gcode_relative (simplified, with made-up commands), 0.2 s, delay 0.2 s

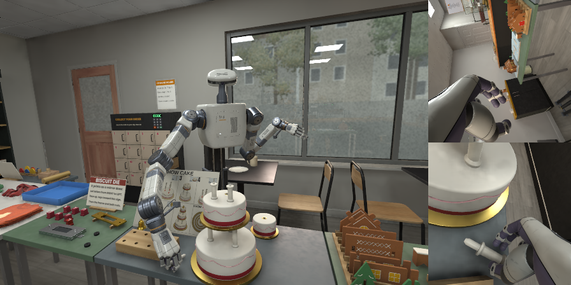R 592 -484 22, -25 2 -97, 91 34 -23, 26, tips 15 26 124, 24 67 125, 6 67 125, -10 40 66, -22 39 59. L 199 548 351, 51 72 -47, -84 53 -10, 29, tips 15 -25 124, 24 -69 125, 7 -69 125, -10 -40 66, -21 -39 60. Base. Camera 1342 -608 588, -91 38 -16, 39 92 -4

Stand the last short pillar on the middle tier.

T1 G91 G1 X0.0 Y0.0 Z0.0 A0.0 B0.0 C0.0 S15.6
T1 M100 (index) 0.0 -1.8 0.1
T1 M100 (middle) 0.0 -2.3 0.1
T2 G91 G1 X0.0 Y0.0 Z0.0 A0.0 B0.0 C0.0 S29.4
